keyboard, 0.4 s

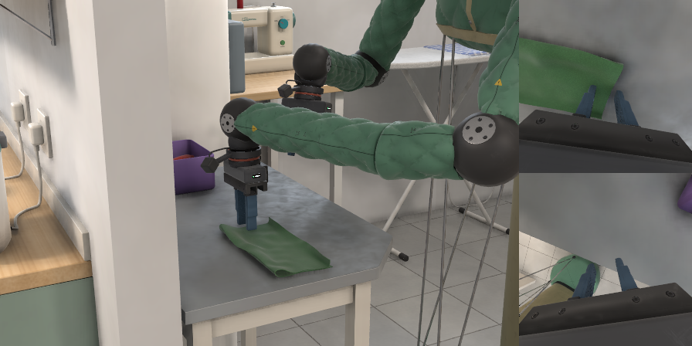R 88 467 1673, -14 96 -24, -87 0 49, 36. L -35 540 1418, 2 100 -5, -43 5 90, 34. Base. Camera 560, 0 30 96, 100 2 0

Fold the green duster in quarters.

L> f7
